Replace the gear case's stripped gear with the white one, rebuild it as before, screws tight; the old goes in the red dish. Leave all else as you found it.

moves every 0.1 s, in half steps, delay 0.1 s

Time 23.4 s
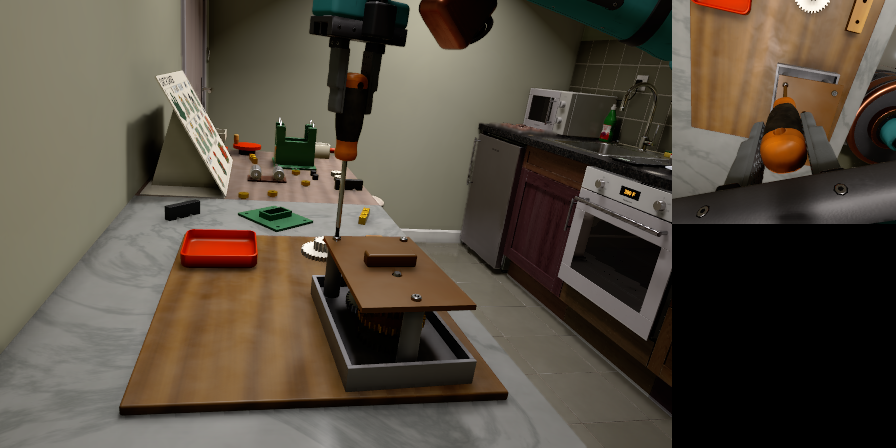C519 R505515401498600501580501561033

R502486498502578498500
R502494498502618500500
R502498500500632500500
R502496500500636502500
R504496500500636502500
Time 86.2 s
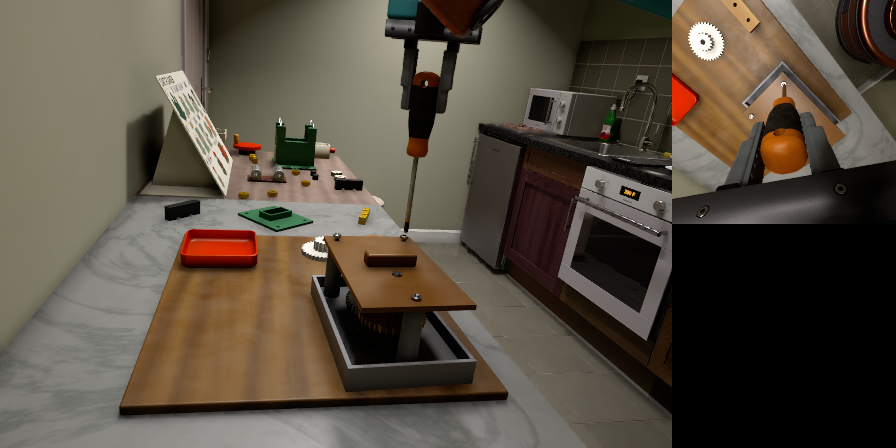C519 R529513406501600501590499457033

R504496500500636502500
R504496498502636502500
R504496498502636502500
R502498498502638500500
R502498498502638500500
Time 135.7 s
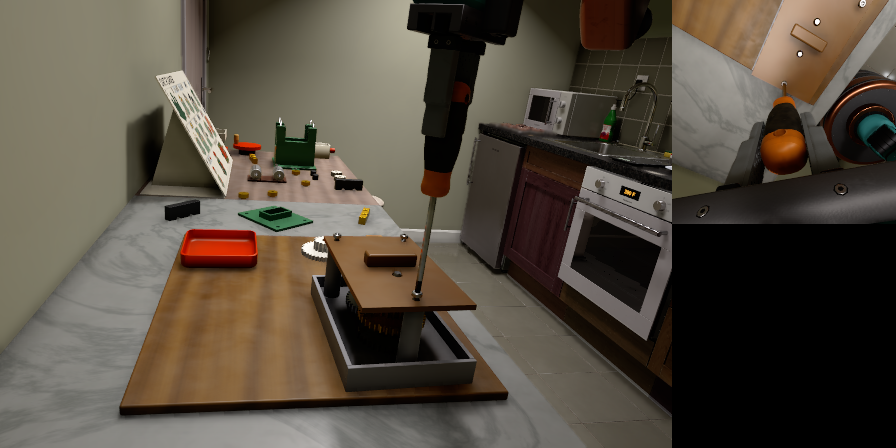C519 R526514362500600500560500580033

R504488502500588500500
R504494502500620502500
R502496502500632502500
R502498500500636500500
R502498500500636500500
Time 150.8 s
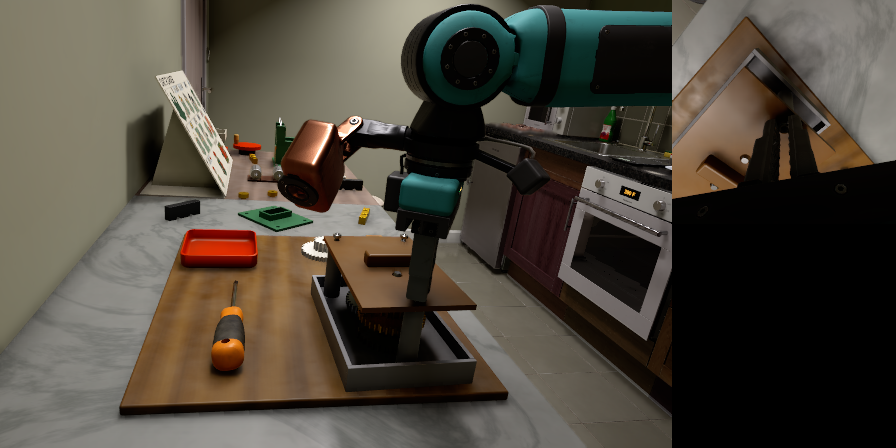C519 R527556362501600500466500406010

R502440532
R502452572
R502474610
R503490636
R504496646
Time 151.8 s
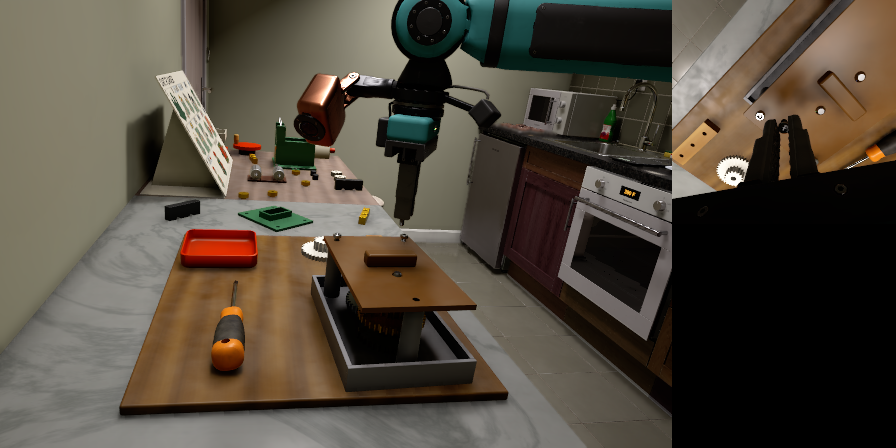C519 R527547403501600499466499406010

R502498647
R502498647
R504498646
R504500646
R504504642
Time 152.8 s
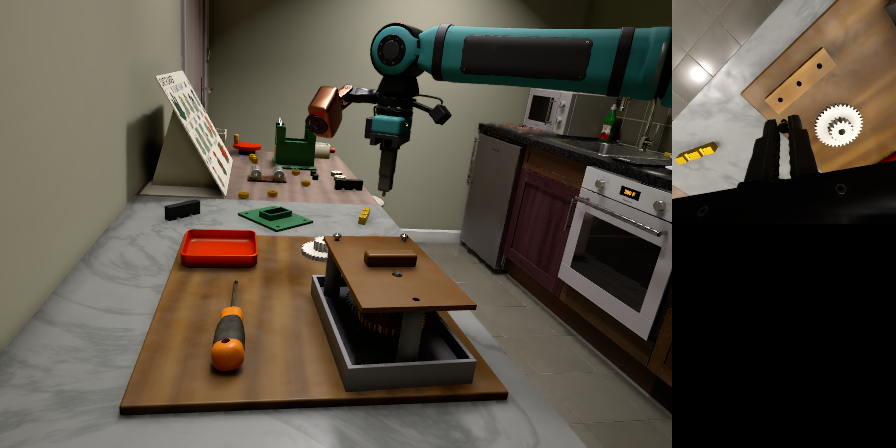C519 R527555459501600499466500406010

R502572500
R502542498
R502518498
hold
R502498498
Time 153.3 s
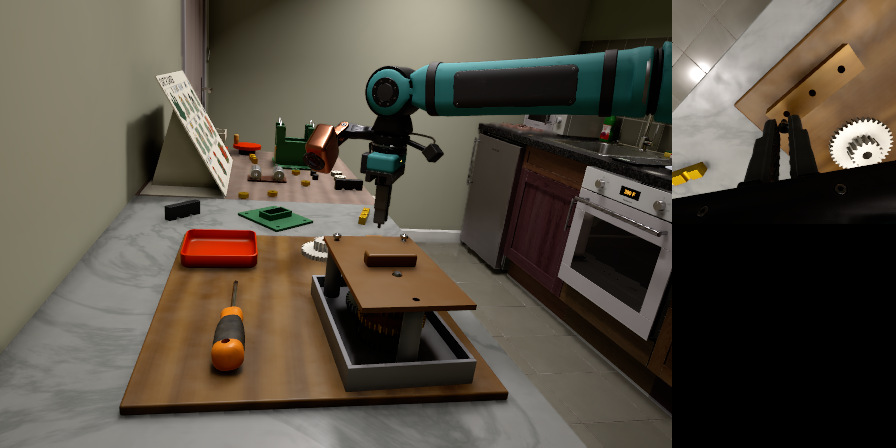C519 R527569460501600500466500406010

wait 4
R502496496
hold
hold
hold
R502496498
hold
hold
R500508498
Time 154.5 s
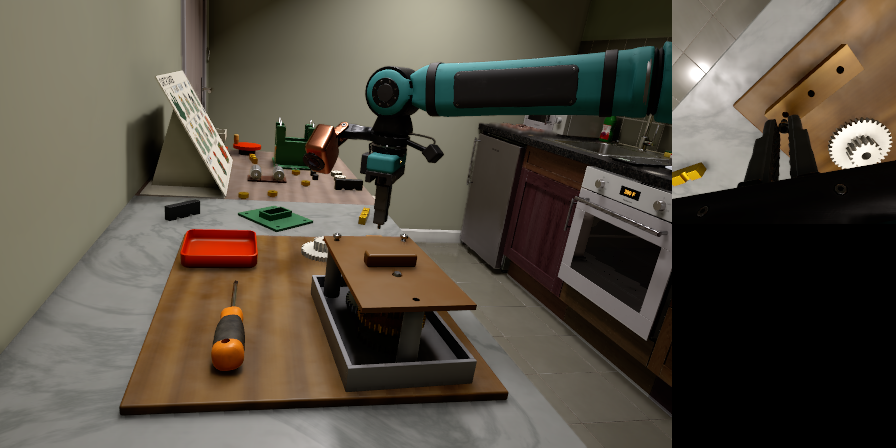C519 R527569460501600500466500406010

R500518496
R500522496
R500520496
R502514498
R502512498
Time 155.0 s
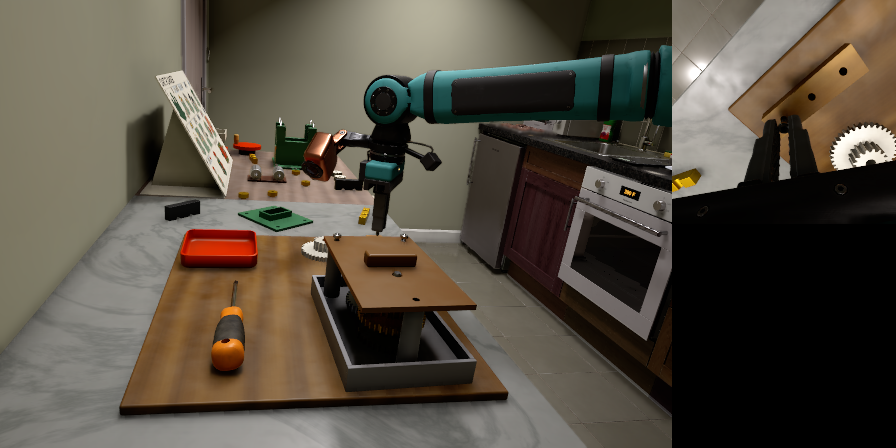C519 R527573460501600500466500406010

R502512498
R502512498
R502514498
R502514498
R502510498
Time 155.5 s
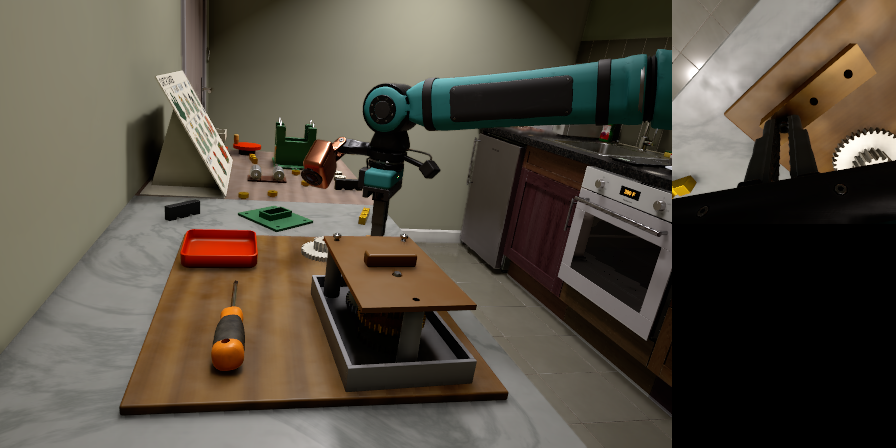C519 R527576460501600500466500406010

hold
hold
R502498498500500500511
hold
hold
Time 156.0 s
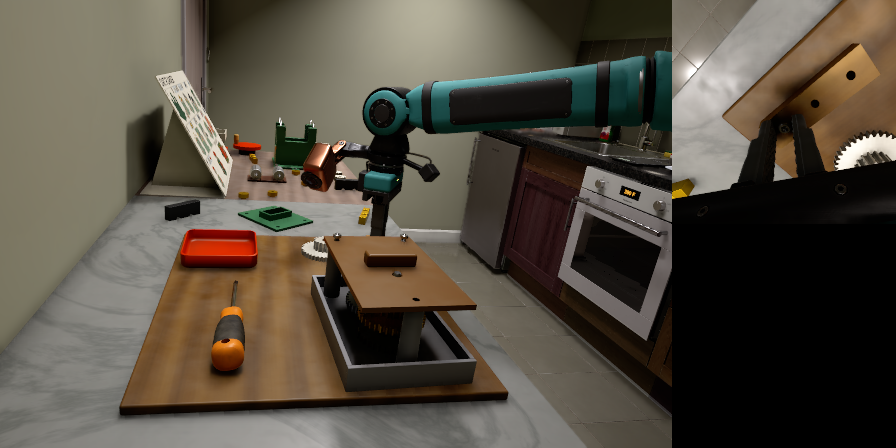C519 R527577460501600500466500406021

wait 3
R502482498
R502462498
R502430498
R502404496
R496386484
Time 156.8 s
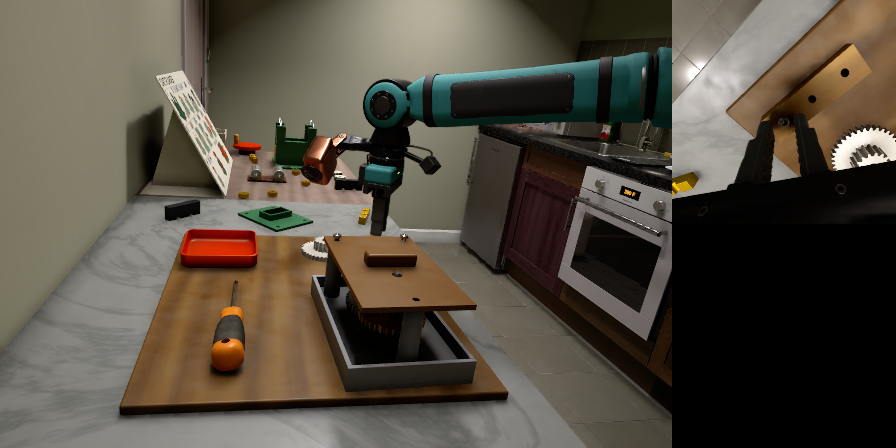C519 R527572460501600500466500406021

R490382467
R479404436
R468434407
R461466386
R458486376
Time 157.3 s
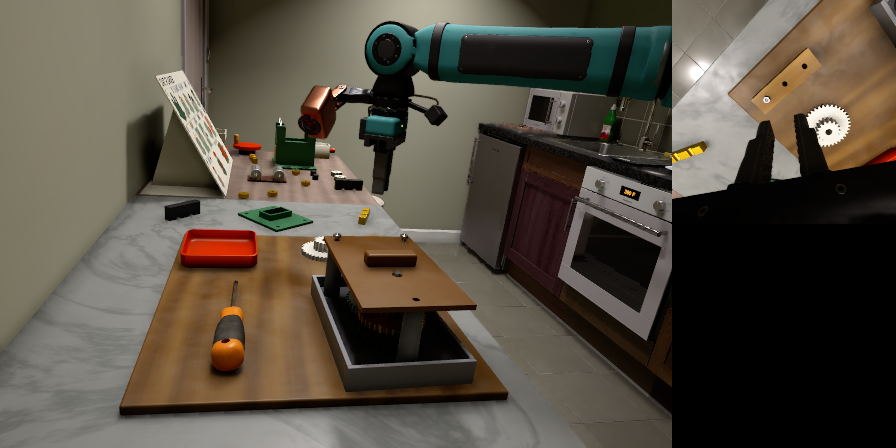C519 R524552451501600500466500406021

R458496374
R456498372
R456500372
R456500372
R458500378
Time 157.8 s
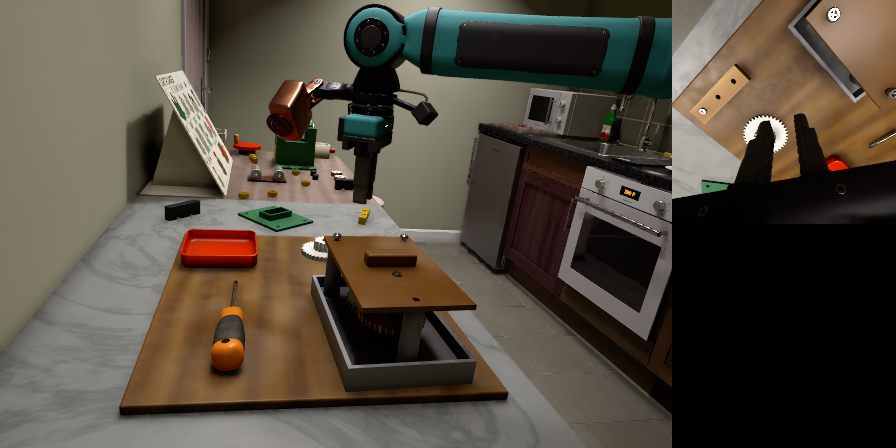C519 R514550425501600500466501406021

R461498388
R470498409
R478498432
R487498459
hold
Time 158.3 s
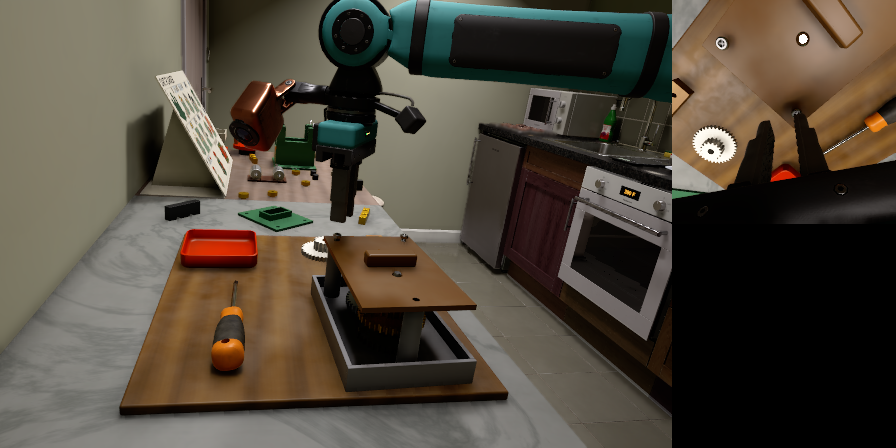C519 R506551403501600500466501406021

hold
hold
R502498500500500502500
hold
hold
hold
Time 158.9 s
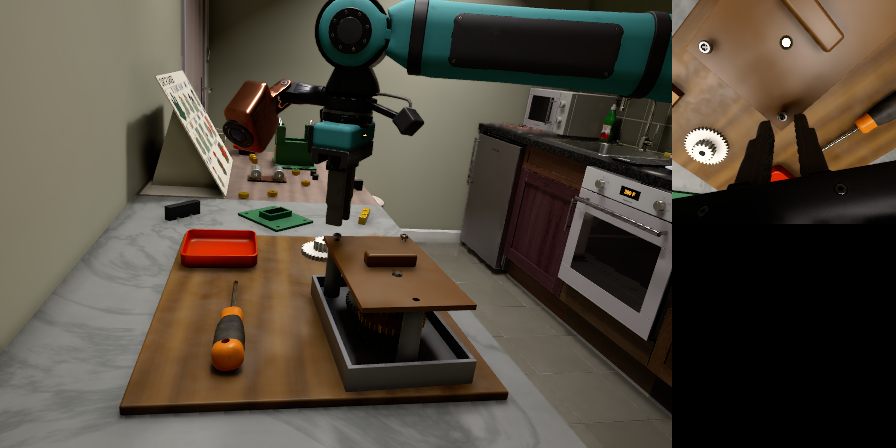C519 R505551401500600500466500406021

hold
hold
hold
R502498502
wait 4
R504510498
R504522498
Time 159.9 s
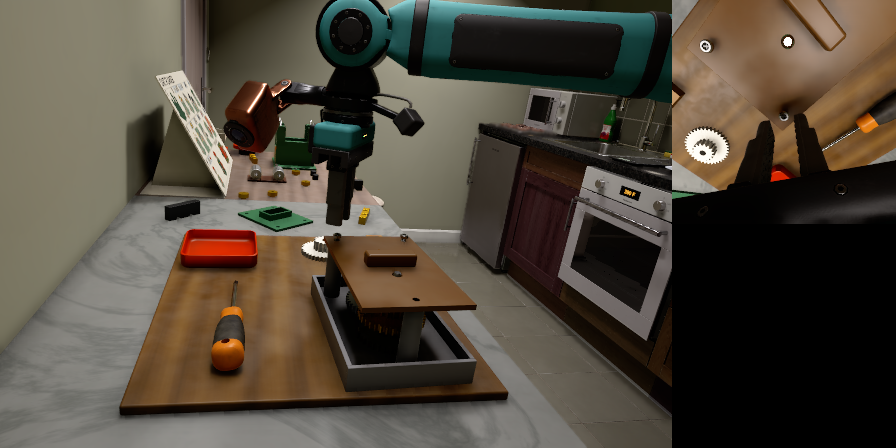C519 R505551401500600500466500406021

R504530498
R502526500
R504516500
hold
hold
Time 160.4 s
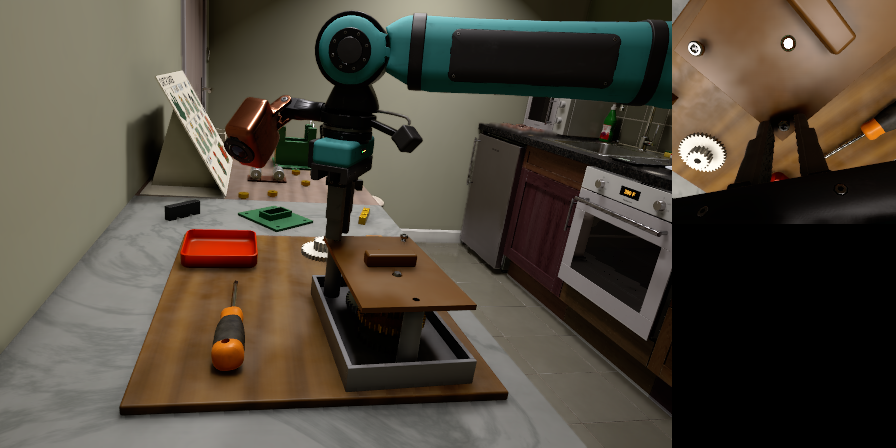C519 R505556401500600500466500406021

hold
R500498498500500500479
hold
hold
hold
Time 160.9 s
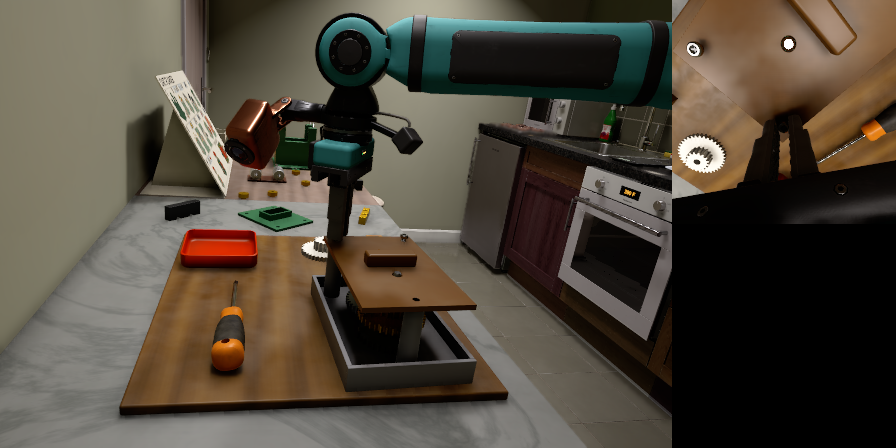C519 R505556401500600500466500406010

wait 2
R502486500
R504472502
R509462511
R517460528
R529470559
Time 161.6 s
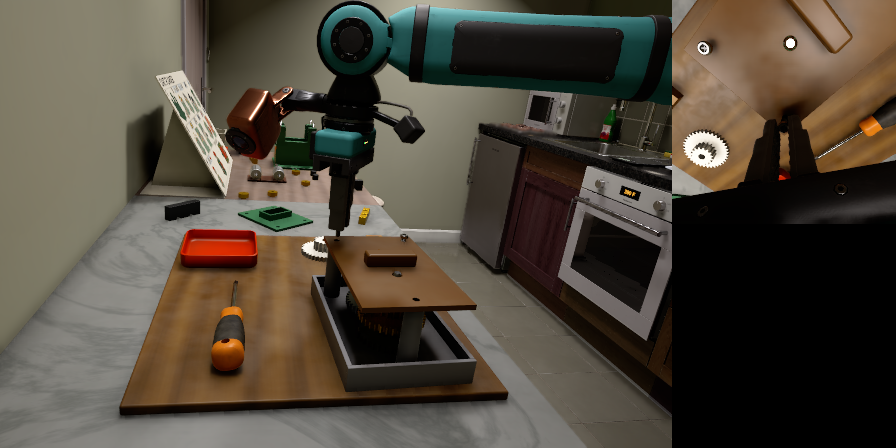C519 R506552402500600500466500406010

R542482590
R553492611
R557496618
R557498618
R557498618
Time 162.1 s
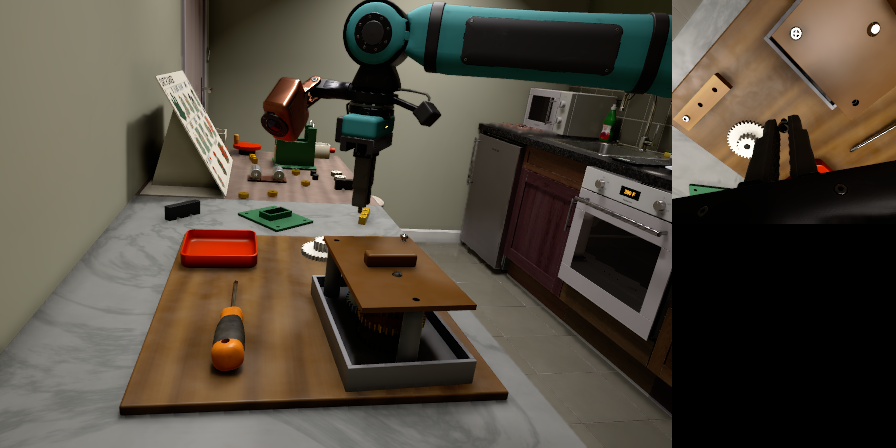C519 R515550422500600499466500406010

R557500618
R555506617
R549526601
R539550582
R526574551
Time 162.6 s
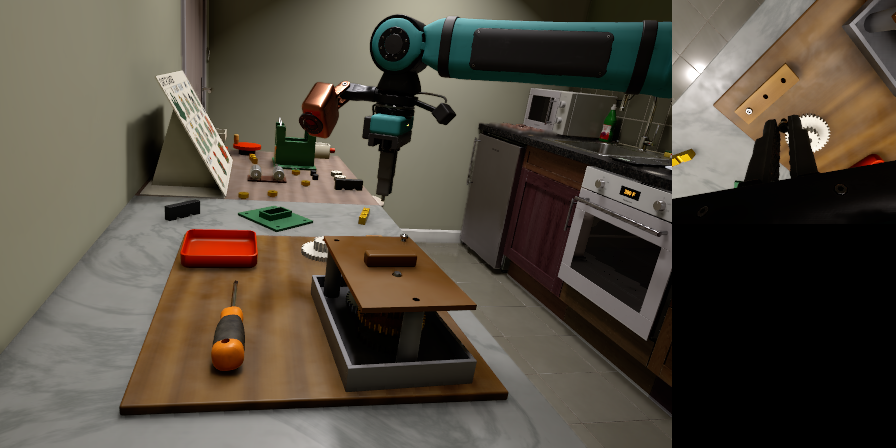C519 R526552446500600499466499406010

R515586525
R507580507
R504562500
R502534498
R502514498
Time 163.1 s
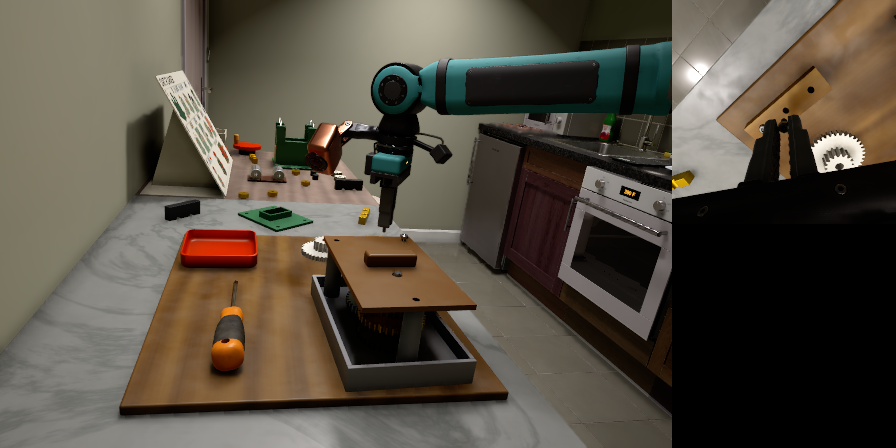C519 R528568451500600500466500406010

hold
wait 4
R502496496
hold
hold
hold
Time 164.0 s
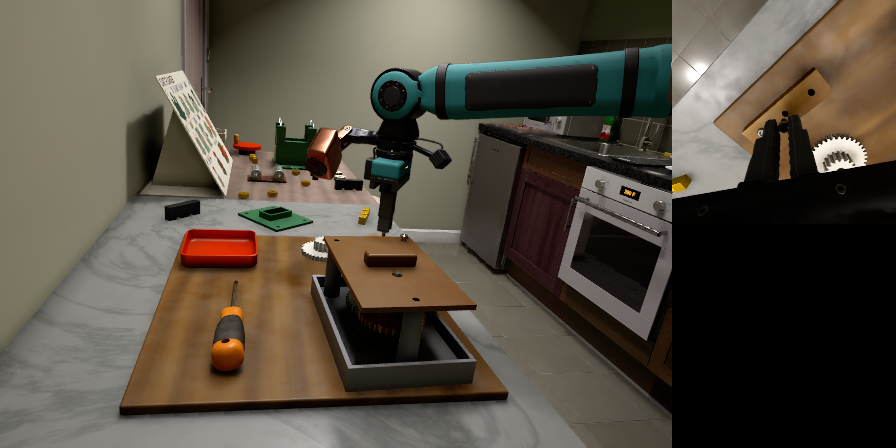C519 R528569451500600500466500406010

hold
R500510498
R500520498
R500526498
R500520498
R502516498
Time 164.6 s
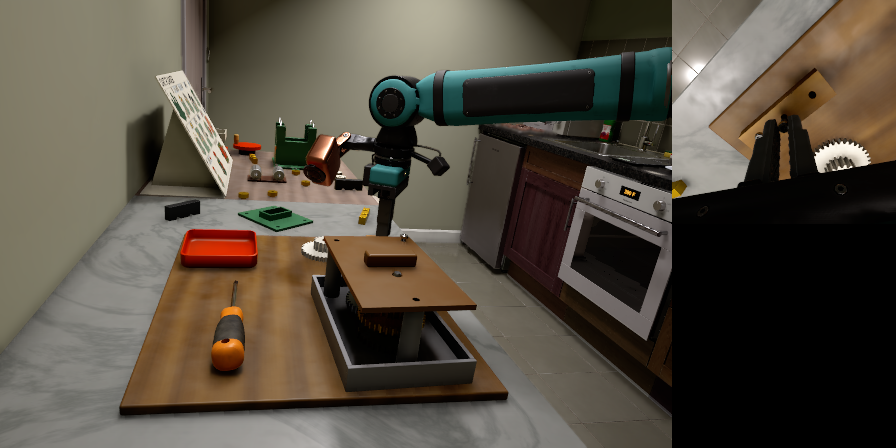C519 R528573451500600500466500406010

R502516498
R502516498
R502516498
R502510498
hold
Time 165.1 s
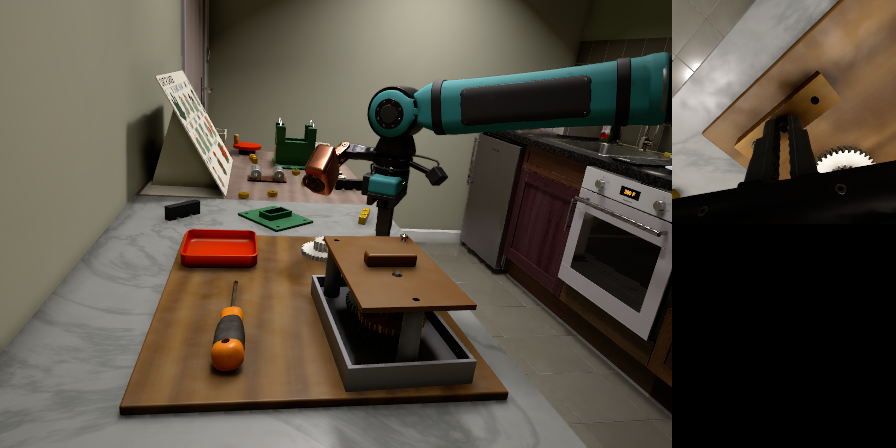C519 R528577451500600500466500406010

R502500498
hold
hold
R502498498500500500511
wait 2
R502498498
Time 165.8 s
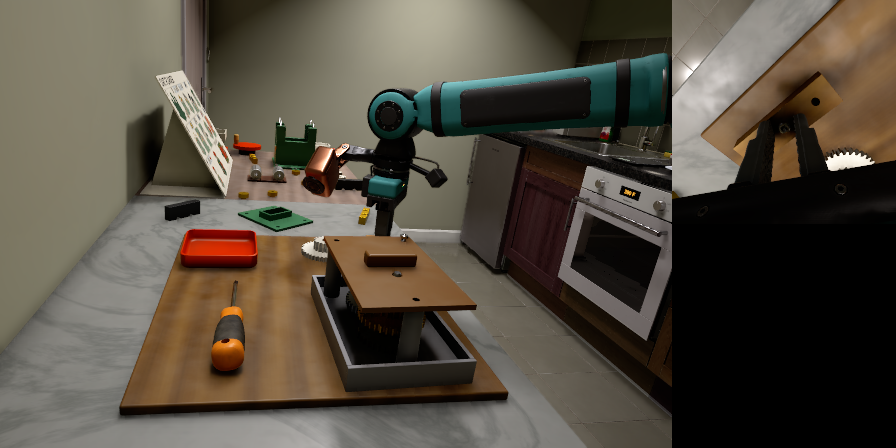C519 R528577451500600500466500406021

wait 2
R502480498
R502458498
R502422498
R501396494
R502380478
R503382453
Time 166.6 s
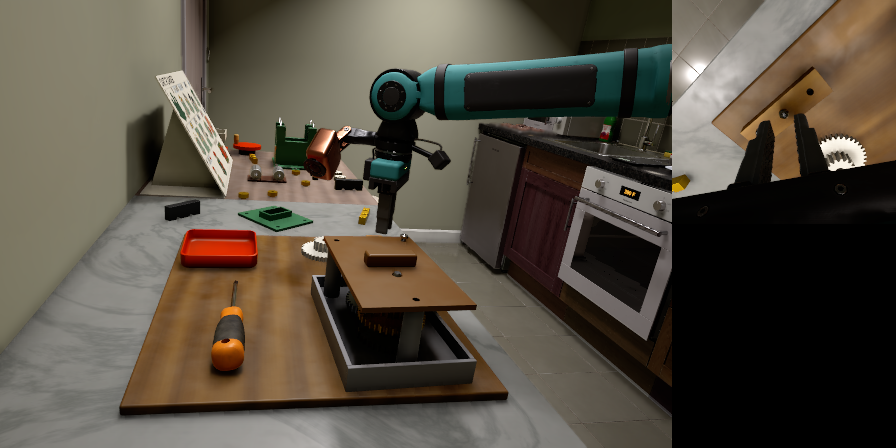C519 R528567451500600500466500406021

R505410417
R506444387
R505474365
R504490359
R505498361
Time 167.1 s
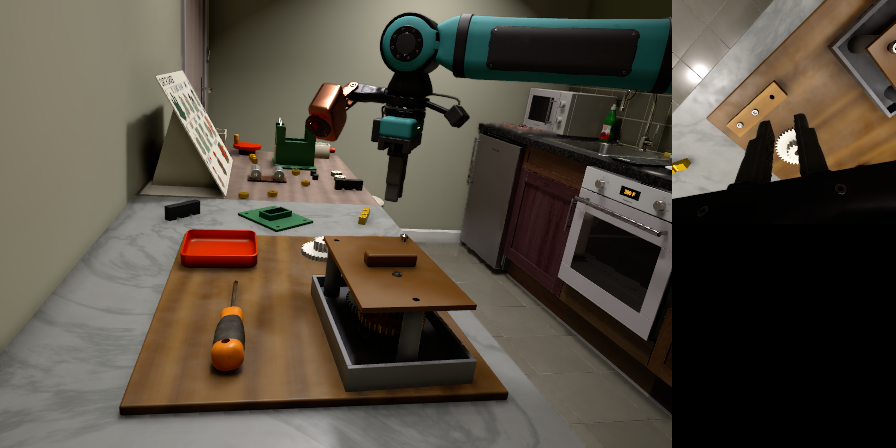C519 R528550434500600500466500406021

R506500371
R506500393
R505498421
R503500453
hold
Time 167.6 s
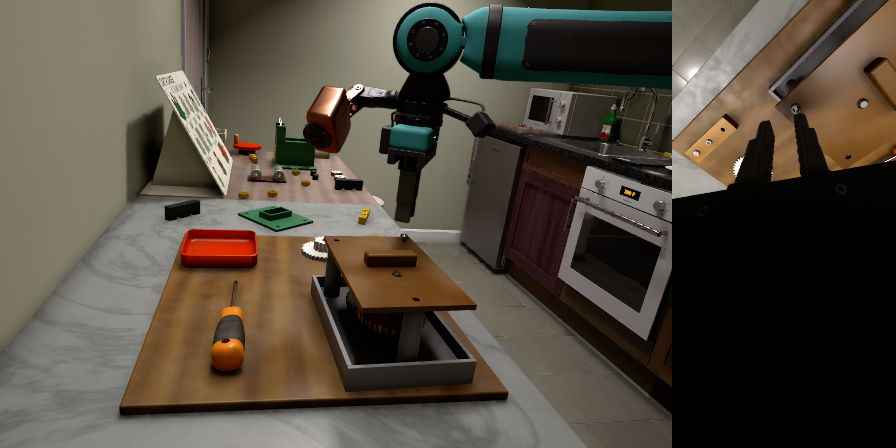C519 R529550408500600501466501406021

R501498494
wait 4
R502498500
hold
hold
R502512500
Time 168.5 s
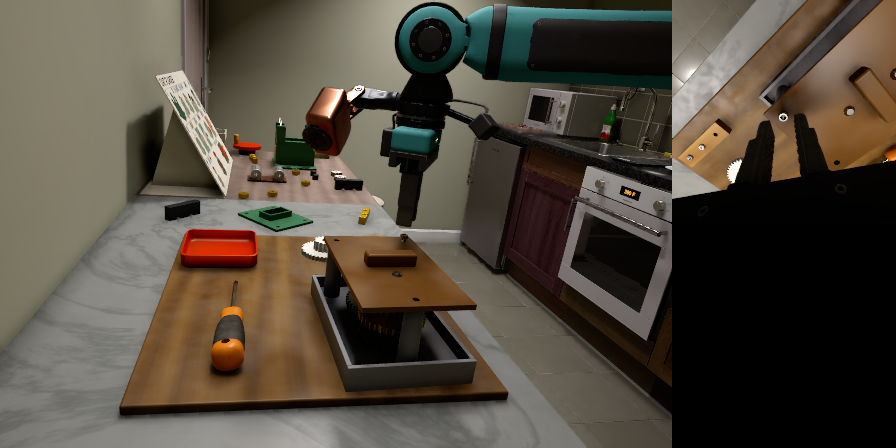C519 R529551406500600500466500406021

R502524500
R502532500
R502526500
R504516500
hold
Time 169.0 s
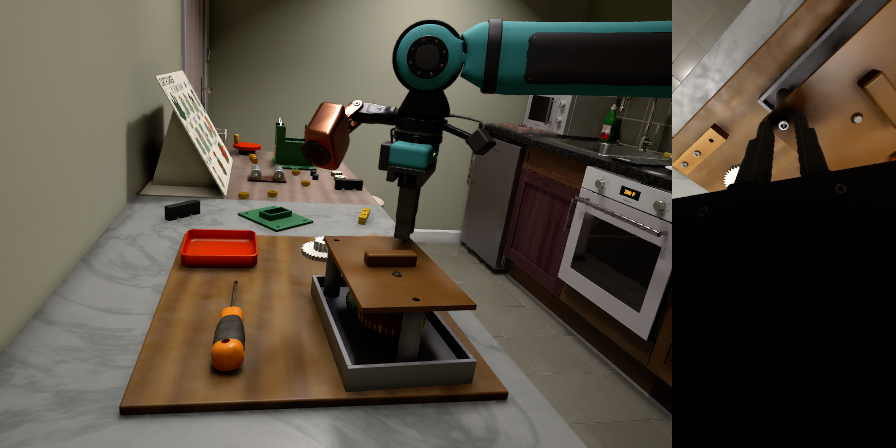C519 R529556406500600500466500406021

hold
hold
R502498500500500500479
hold
hold
hold
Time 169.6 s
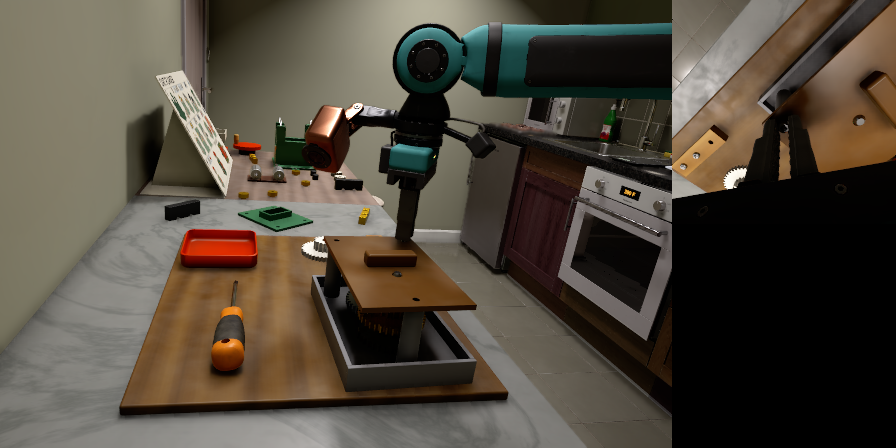C519 R529556406500600500466500406010

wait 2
R502484500
R502472502
R502462516
R502462538
R502474572
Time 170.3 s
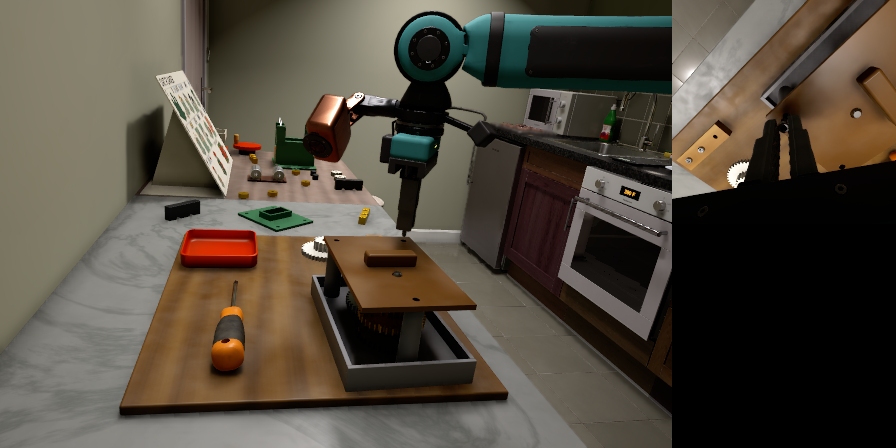C519 R529552408500600500466500406010

R503484604
R506494626
R505502632
R505524620
R505548600
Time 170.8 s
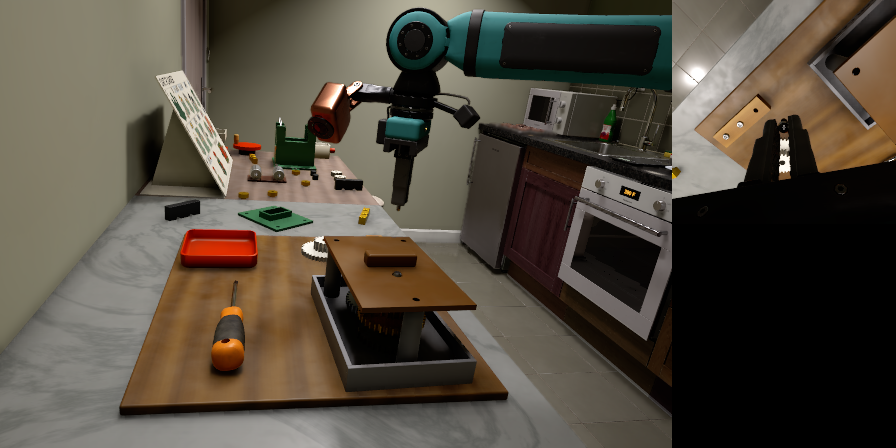C519 R529550430500600499466499406010

R503574566
R502588534
R503582510
R502564502
R502538500
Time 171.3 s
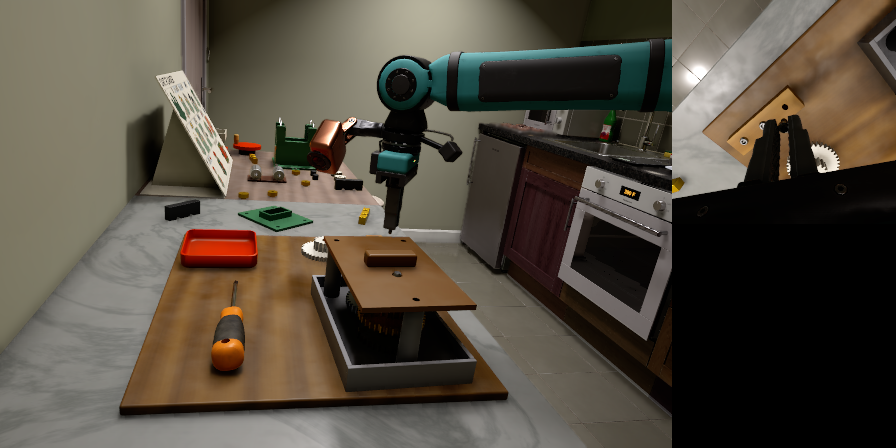C519 R530566442501600500466500406010

hold
R502502498
hold
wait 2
R502510496
R500520496
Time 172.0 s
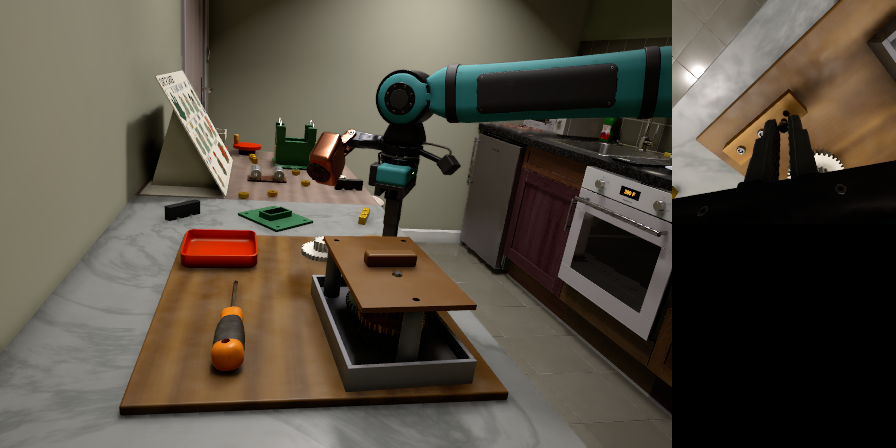C519 R530570442500600500466500406010

R500526496
R500520496
R502516496
R502514498
R502516498
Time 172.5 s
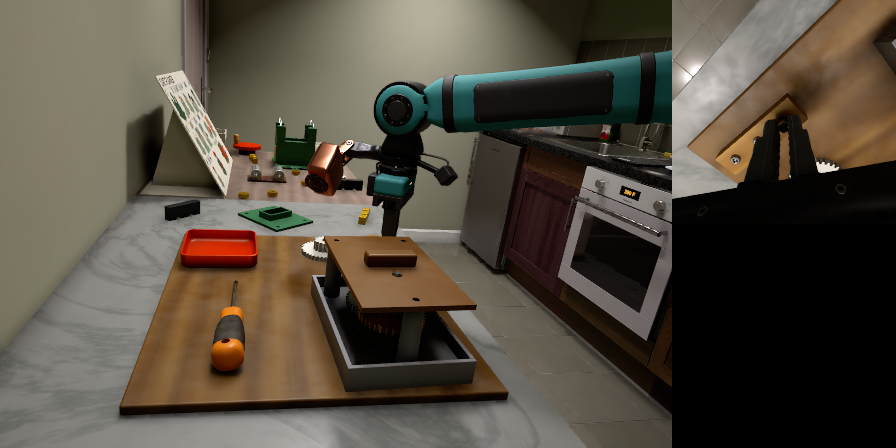C519 R529574441500600500466500406010

R502516498
R502512498
hold
hold
R502500498500502500511
